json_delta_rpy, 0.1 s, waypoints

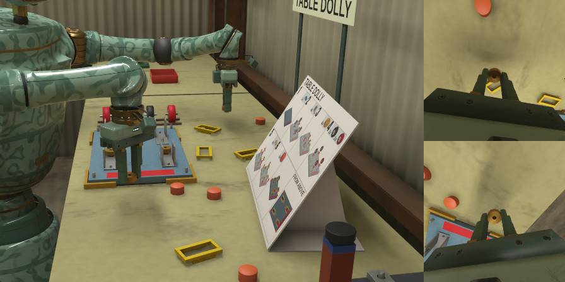R 582 -246 69, 0 0 -100, -33 -94 0, 28. L 612 343 76, 1 0 -100, 43 -90 0, 28. Base. Camera 1071 -1131 495, -31 89 -33, 94 33 2

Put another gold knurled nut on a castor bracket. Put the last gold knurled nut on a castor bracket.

{"right": {"position": {"x": -7.5, "y": 3.5, "z": 9.1}, "rotation": {"roll": 0.0, "pitch": 0.1, "yaw": 10.7}, "grip": 0.00}, "left": {"position": {"x": -10.6, "y": -21.8, "z": 4.1}, "rotation": {"roll": -0.4, "pitch": 0.4, "yaw": 11.2}, "grip": 0.00}, "base": {"forward": 0.1, "left": -0.1, "turn_left": 0.0}}
